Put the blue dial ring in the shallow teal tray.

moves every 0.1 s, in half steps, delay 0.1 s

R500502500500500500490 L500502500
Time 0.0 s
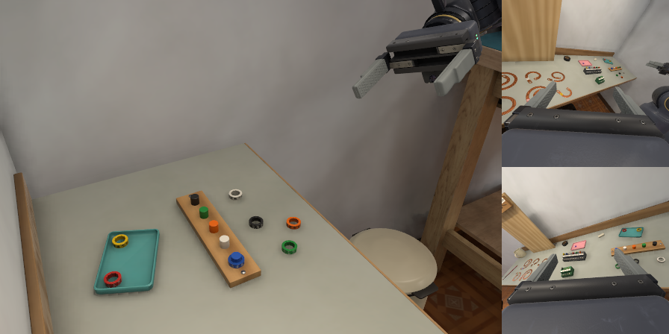C533 R546553380436530429438534570110e647495403 L640549249408532521512472595110e734482283

R490510493502502496500
R471522484506506488481
R454534475510512480500
R439544468515516474490
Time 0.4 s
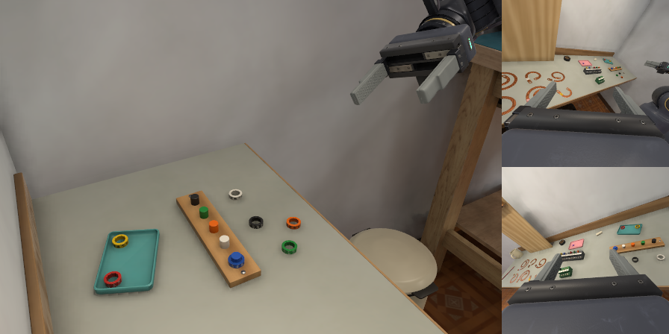C533 R541557377436537433444536574091e640491401 L640549249408532521512472595110e734482283

R433548467517518472500
R433546467518518474490
R434546469518520474500
R433546470519520476491
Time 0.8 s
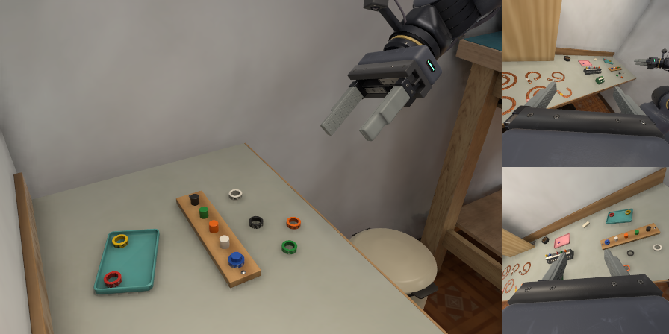C533 R526567370438559448462535585072e621483389 L640549249408532521512472595110e734482283

R438546477518522477500
R439548475519522476490
R440548477519524478500
R443548480519524478491
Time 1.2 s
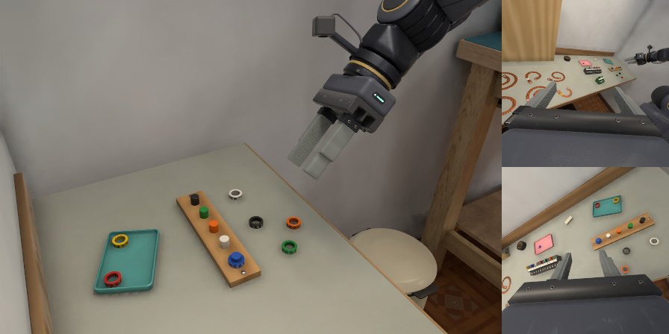C533 R513576364443575467482528594053e601480368 L640549249408532521512472595110e734482283

R446550485519524478500
R449552488517526480490
R454552489516526481500
R460554490518526481500
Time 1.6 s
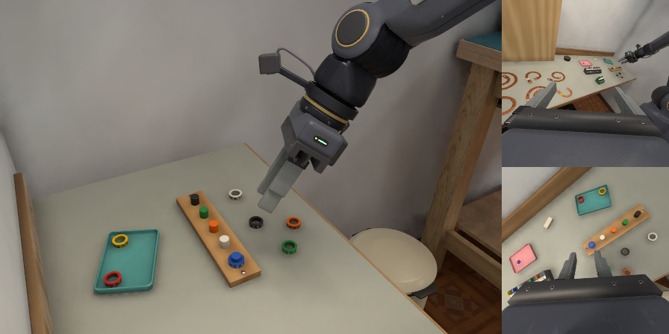C533 R502587361452587487504517599034e583486343 L639549249408532521512472595110e734482283

R466556495518526481500
R474556499515526484500
R484550502512522486500
R492538503510518490500
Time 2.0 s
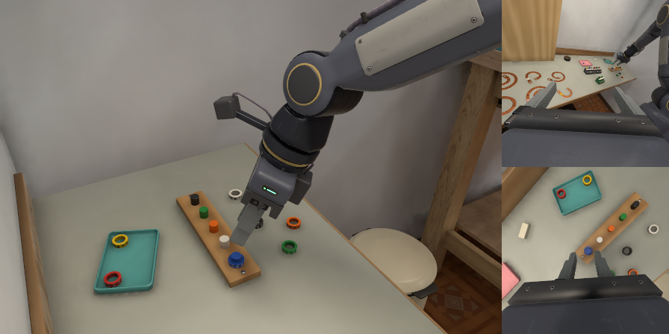C533 R496599360463593506523503597034e572501322 L639549249408532521512472595110e734482283

R498522504505510494500
hold
hold
hold
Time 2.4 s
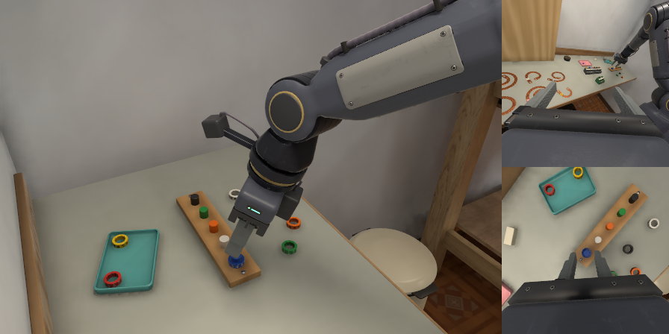C533 R495602361466594510528500596034e570505319 L639549249408532521512472595110e734482283

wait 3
R504500502
hold
hold
R501504502
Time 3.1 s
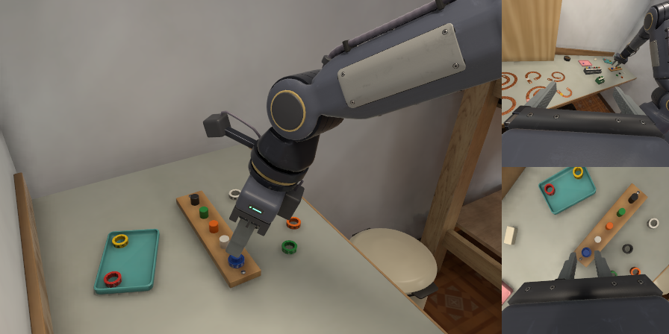C533 R495602361466594510527500596034e570505319 L639549249408532521512472595110e734482283

R498516504
R494528509
R495532506
R500532503
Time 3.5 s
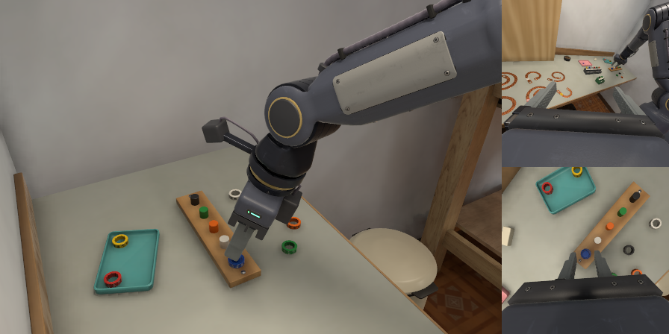C533 R494606362466594510528500596034e567508320 L639549249408532521512472595110e734482283

R503528500
R504520502500502500481
R501510502
R501504502
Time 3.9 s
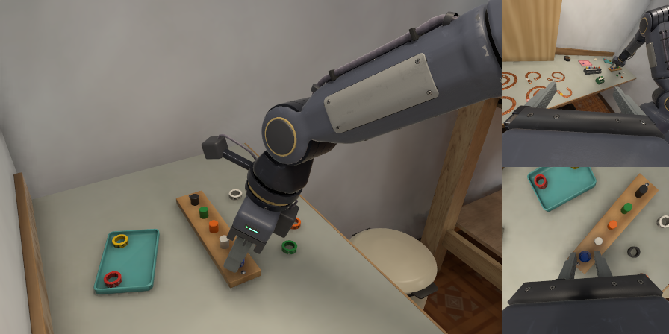C533 R494611362466594510528500596034e565510320 L639549249408532521512472595110e734482283

R503502500
R503502500
hold
hold
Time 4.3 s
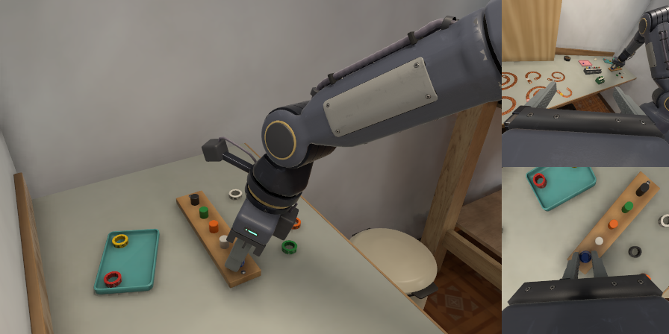C533 R494611362466594510528500596023e565510320 L639549249408532521512472595110e734482283

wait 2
R502496503
R502488503
R502476503
R500468503501498502500
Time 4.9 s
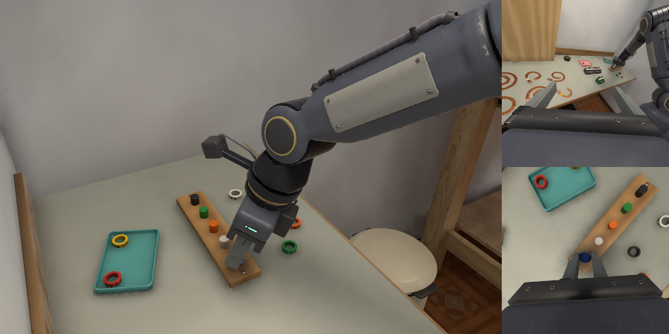C533 R494608362466594510528500596023e566509320 L639549249408532521512472595110e734482283

R485460504501496502500
R464458502500492503500
R436466505500488503500
R412478509500488503500
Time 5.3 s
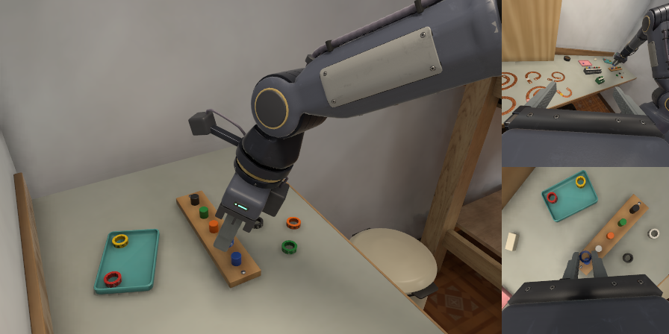C533 R486600363464593508523500597023e565508321 L640549249408532521512472595110e734482283

R402494509500486503500
R400504510501486504500e446564528
R407516509501486504500e447570532
R419528505501488504500e452566536
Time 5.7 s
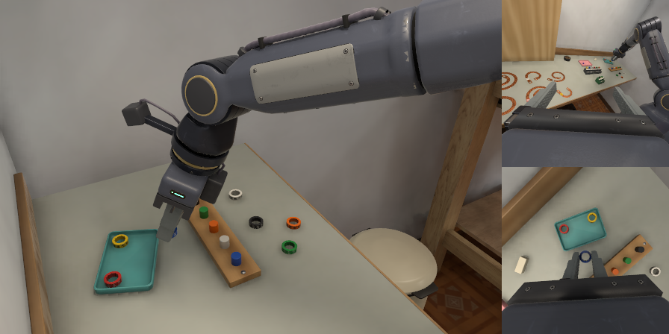C533 R465600364463593505513500599023e553522327 L639549249408532521512472595110e734482283

R442532506499490506500e466552531
R464534502498492504500
R486522501
hold
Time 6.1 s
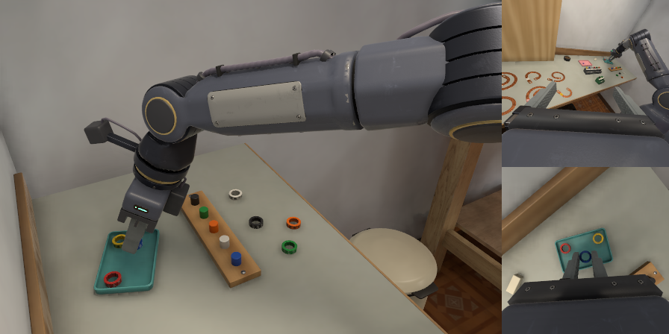C533 R456607365461592503508500600023e548531332 L639549249408532521512472595110e734482283

R501498502
hold
R501502502
R502512503
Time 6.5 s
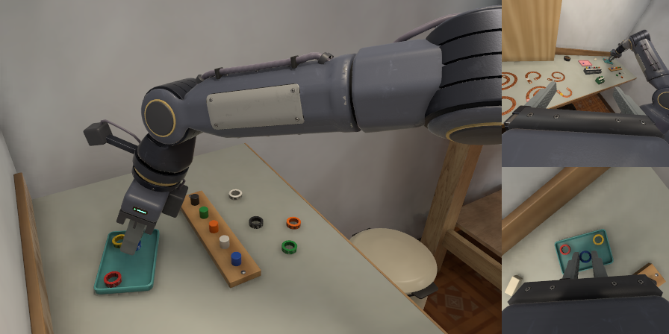C533 R456607365461592503508500600023e548531333 L639549249408532521512472595110e734482283

R501520504
R501524504
R501522502
R503520500
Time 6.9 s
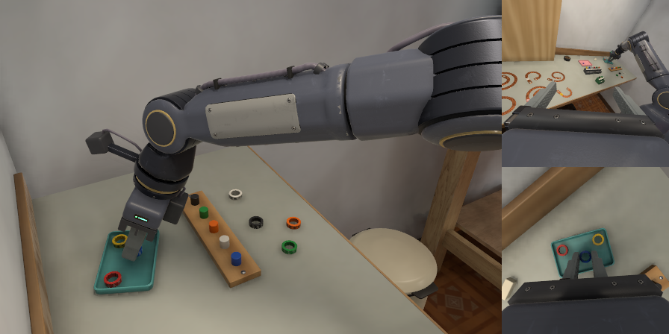C533 R456611366461592503507500600023e547534333 L639549249408532521512472595110e734482283

R503512500
R504506502
hold
hold
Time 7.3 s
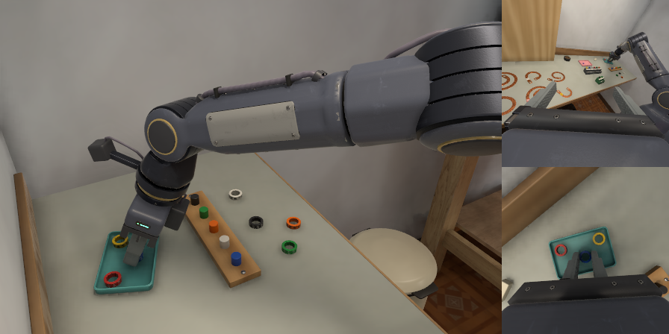C533 R456613366460592503508500600023e547534333 L639549249408532521512472595110e734482283

hold
R501504502500500500511
hold
hold
hold
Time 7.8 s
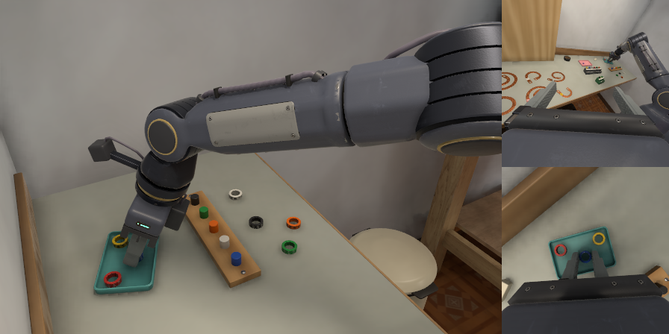C533 R456613366461592503508500600034e546535333 L639549249408532521512472595110e734482283

R503486500
R504466499
R510440500
R517420500
